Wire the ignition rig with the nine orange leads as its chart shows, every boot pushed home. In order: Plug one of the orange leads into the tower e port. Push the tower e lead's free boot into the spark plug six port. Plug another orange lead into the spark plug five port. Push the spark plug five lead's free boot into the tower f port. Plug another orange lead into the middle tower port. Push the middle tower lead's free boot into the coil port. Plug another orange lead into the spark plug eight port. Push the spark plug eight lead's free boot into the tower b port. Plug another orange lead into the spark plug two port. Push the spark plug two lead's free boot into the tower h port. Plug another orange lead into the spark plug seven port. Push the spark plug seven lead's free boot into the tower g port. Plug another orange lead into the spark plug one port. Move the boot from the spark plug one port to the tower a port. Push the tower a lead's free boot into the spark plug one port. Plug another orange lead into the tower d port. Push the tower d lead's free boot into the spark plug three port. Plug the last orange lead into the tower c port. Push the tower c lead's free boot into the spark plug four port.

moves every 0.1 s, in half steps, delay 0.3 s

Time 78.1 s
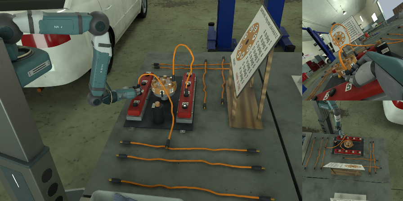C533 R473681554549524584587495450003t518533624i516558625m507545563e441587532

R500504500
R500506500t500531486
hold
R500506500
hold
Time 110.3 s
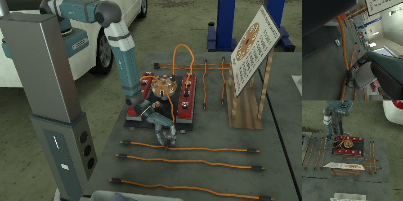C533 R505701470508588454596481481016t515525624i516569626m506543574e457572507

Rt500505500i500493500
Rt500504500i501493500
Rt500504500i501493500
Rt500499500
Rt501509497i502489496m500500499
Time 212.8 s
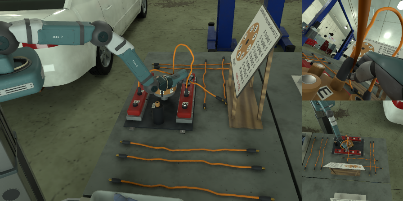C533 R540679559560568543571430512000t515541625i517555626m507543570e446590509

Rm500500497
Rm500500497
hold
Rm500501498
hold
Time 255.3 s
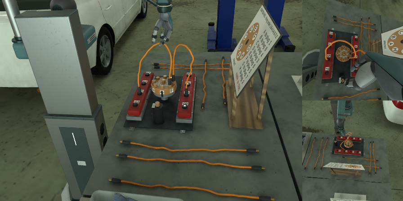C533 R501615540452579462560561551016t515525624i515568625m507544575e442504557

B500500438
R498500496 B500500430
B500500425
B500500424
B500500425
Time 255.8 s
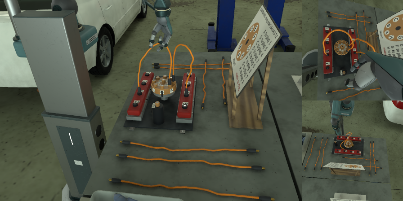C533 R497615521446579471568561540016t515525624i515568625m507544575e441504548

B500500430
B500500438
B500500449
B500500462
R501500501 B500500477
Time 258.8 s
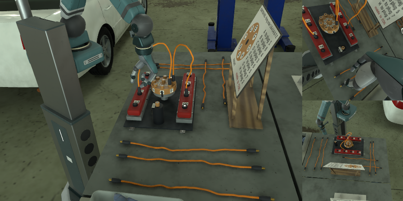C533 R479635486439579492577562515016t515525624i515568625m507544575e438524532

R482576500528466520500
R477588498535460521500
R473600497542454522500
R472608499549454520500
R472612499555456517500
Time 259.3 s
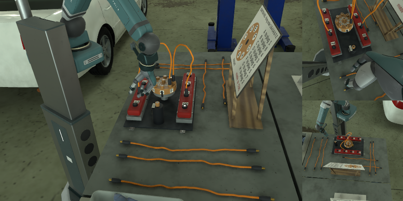C533 R475649486431571491562566542016t515525624i515568625m507544575e446533524

R472610499557458514500
R473602500556464510500
R476594500551470506500
R479578500545478503500
R483564501538482502500
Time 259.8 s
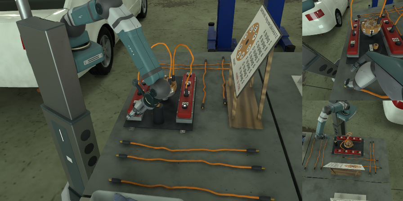C533 R467677485424564493527541587016t515525624i515568625m507544575e459564507

R489546501527488500500
R494532500517492499500
R499516501508496500500
hold
hold
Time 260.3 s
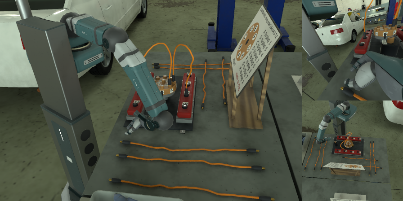C533 R462694485423563503510508599016t515525624i515568625m507544575e461597500

hold
hold
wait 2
R497500492500502500500
R493502481500504497500
R490508467500506494500
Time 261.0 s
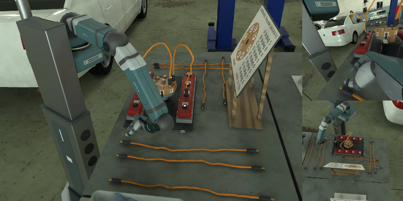C533 R463695486423563503510507599016t515525624i515568625m507544575e462598501

R489514461500506494500
R493524469498504496500
R496530483500502497500
R500528494499500499500
R500520500
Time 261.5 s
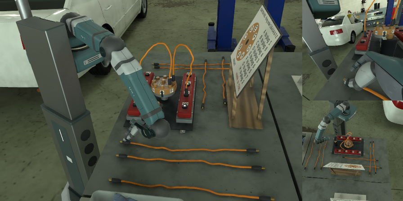C533 R460697479425566507514506599016t515525624i515568625m507544575e458602498

R501510501
hold
R500500500500500500500
hold
hold
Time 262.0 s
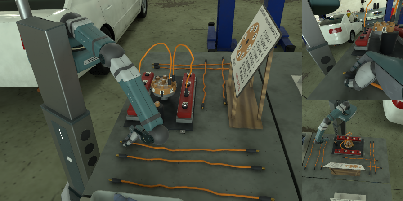C533 R460702477426567507515507599016t515525624i515568625m507544575e456609498

hold
Rt500504500i500496500
hold
Ri500496500
Rt500503500i500496500
Rt500503500i500496500
Rt500503500i501496500
Rt500503500i501496500
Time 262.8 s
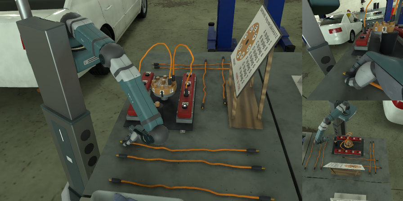C533 R460702477426567507515507599011t515528624i515565625m507544575e456609498

Rt500503500i501496500
Rt500503500i500501500
Rt500501500i500499500m500500499
Ri500498499m500500498
Ri500496499
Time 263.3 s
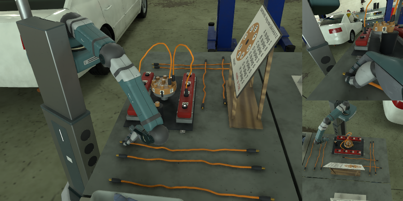C533 R460702477426567507515507599005t515532624i516560626m507544575e456609498

R501502501m500500498
R500504500t500502500i500498500
R500506500
R500508500
hold
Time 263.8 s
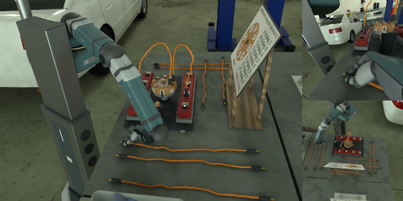C533 R460702477426567507515507599006t516531625i516559625m507544572e456609498

R499506501
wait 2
Rt500511496i501492497m500500499
R500506500t501522492i503482493m500500497
Rt502532486i505471486
R500506500t502532485i505470484m500500497
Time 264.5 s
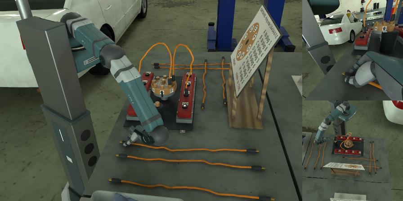C533 R460703477426566507515507599006t516531625i516559625m507544572e456610498

Rt502532485m500500497
R500508500m500500497
Rm500500497
Rt502531486m500500497
hold
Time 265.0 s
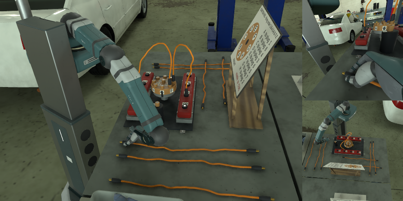C533 R460703477426566507515507599003t517533624i517558625m507544568e456611498

R500506503m500501498
hold
hold
R500496503
R501482501496500499500
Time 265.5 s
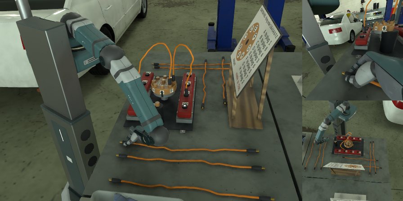C533 R460703477426566507515507599003t517533624i517558625m507545564e456611498

R504462501490502496500t502529488i504472487m500500499
R506448503481504494500t502521492i502479491m500500498
R509446502468508490500t503516495i502484494
R511452502458512487500t504515495
R513456504449516481500t507518494i497482492
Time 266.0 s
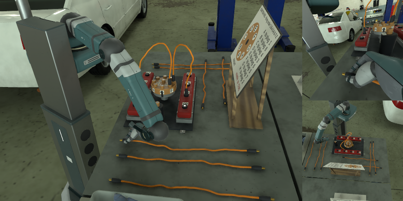C533 R461697478427568503516513598003t513534624i519558625m507545563e457598497

R514458505445520477500t508522491i501479490m500500501
R516458503443524473500t508526490i503476489
R514460502445526469500t508530487i505474487
R514462502447526466500t508532485i506471485
R514462502450528463500
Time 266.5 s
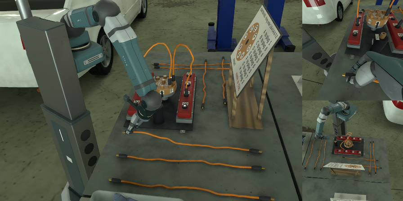C533 R466686478438576481536549579003t513533624i516558625m507545562e456563504

R516462503453528460500
R517462505454528459500
R517462505457528456500
R520462505459528453500
R519464506465526452500
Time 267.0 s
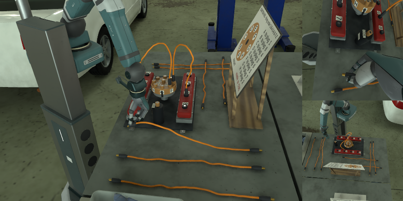C533 R470677478455580461567560544003t513534624i516558625m507545562e449543514

R517468505469522453500
R516474503474518460500
R511478502480514466500
R509482502484510473500
R506488503489506479500t510531485
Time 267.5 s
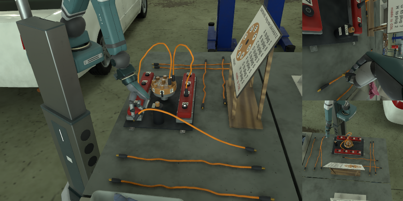C533 R476668479478578442595532507002t513534624i516558625m507545562e443531524

R504494501494504489500
hold
R501500499499500499500
hold
hold
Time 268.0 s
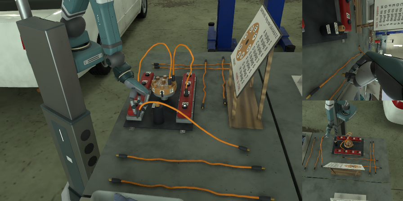C533 R477665479486576437599517499003t515534624i516558625m507545562e443531524

hold
hold
B496500504
B487500515
Rt504531486 B476499529
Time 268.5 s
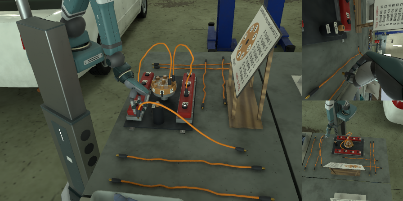C533 R477665479486576436599517499003t518534624i516558625m507545562e443531524

R497500497 B466499542
B456498553
R501500501 B448497563
B442496571
R500500500t503531486 B438496575
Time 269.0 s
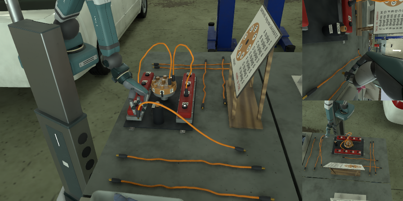C533 R477665478494576435598517511003t518534624i516558625m507545562e438531518

B435495578
B434495579
B435495577
B439496572
Rt502531486 B444496567
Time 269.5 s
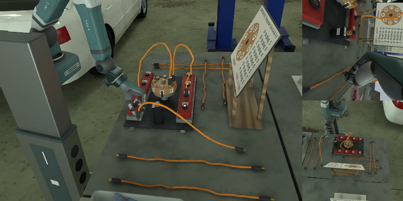C533 R477665477510576436592517534003t518534624i516558625m507545562e430531508

B451497559
B460498548
B470499535
R500500503 B480499524
B490499512
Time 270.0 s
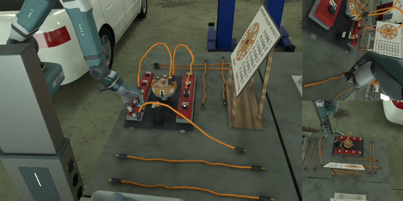C533 R477665474525576440581517556003t517534624i516558625m507545562e424531493

R500500500
hold
hold
hold
hold
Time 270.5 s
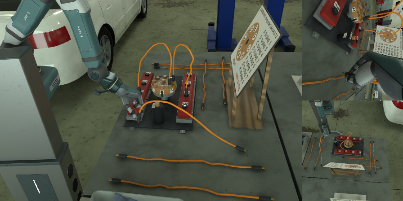C533 R477665473529576442578517560003t516534624i516558625m507545562e423531487

hold
B500500500
hold
hold
hold
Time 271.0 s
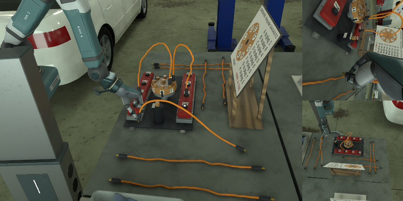C533 R477665473529576442578517560003t516534624i516558625m507545562e423531487

R501496514500496500500
R502492531500492500500
R503488551500488497500
R504486568500484497500
R507482587501478499500
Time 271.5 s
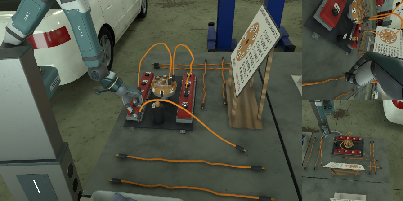C533 R477664475530576442577517562003t516534624i516558625m507545562e423531488

R511480604501474499500
R516478620501472496500
R521480629501470496500
R527482635503470497500
R531486636503470497500
